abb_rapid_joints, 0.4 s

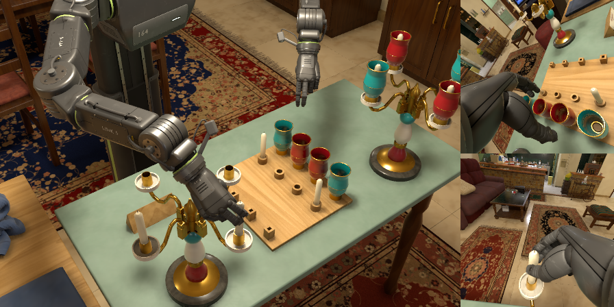R joints 79 44 -72 59 77 -46 50, 733 -306 359, 23 51 -83, 91 -41 0, 10, tips 13 28 104, 20 49 106, 5 50 105, -8 36 47, -19 35 43. L joints 75 66 -89 115 79 -44 0, 483 196 253, 0 0 -100, -65 76 0, 68, tips 13 1 105, 20 -79 106, 5 -79 105, -8 -33 56, -18 -33 50. Torso joints 817. Base. Camera 1187 -771 1090, -53 52 -67, 70 71 -1
T_ROB_R: MoveAbsJ [79.0,44.1,-71.6,59.0,77.0,-46.3,49.7], vmax, fine, tool0;
T_ROB_R: g_MoveTo 9.5;
T_ROB_R: Set_thumb [12.9,27.5,104.4];
T_ROB_R: Set_index [19.8,48.9,105.6];
T_ROB_R: Set_middle [5.3,50.4,104.7];
T_ROB_R: Set_ring [-8.3,35.7,46.8];
T_ROB_R: Set_little [-18.5,35.1,42.9];
T_ROB_L: MoveAbsJ [75.4,65.8,-88.9,114.5,79.2,-44.1,-0.2], vmax, fine, tool0;
T_ROB_L: g_MoveTo 68.0;
T_ROB_L: Set_thumb [12.5,1.3,104.5];
T_ROB_L: Set_index [19.9,-79.2,105.8];
T_ROB_L: Set_middle [5.1,-79.4,105.2];
T_ROB_L: Set_ring [-8.5,-33.5,55.7];
T_ROB_L: Set_little [-18.3,-33.0,49.7];
Set_torso [817.3];
Set_base [0.0,0.0,0.0];

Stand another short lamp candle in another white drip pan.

T_ROB_R: MoveAbsJ [78.4,43.9,-71.5,58.6,77.0,-45.7,49.4], vmax, fine, tool0;
T_ROB_R: g_MoveTo 8.4;
T_ROB_R: Set_thumb [12.4,26.9,104.4];
T_ROB_R: Set_index [19.8,49.0,105.6];
T_ROB_R: Set_ring [-8.4,35.8,46.6];
T_ROB_R: Set_little [-18.3,35.1,42.9];
T_ROB_L: MoveAbsJ [75.4,65.7,-88.9,114.5,79.2,-44.1,-0.2], vmax, fine, tool0;
T_ROB_L: g_MoveTo 68.6;
T_ROB_L: Set_thumb [12.4,1.3,104.5];
T_ROB_L: Set_index [19.9,-79.0,105.8];
T_ROB_L: Set_middle [5.1,-79.6,105.2];
T_ROB_L: Set_ring [-8.5,-33.4,55.7];
T_ROB_L: Set_little [-17.9,-33.1,49.0];
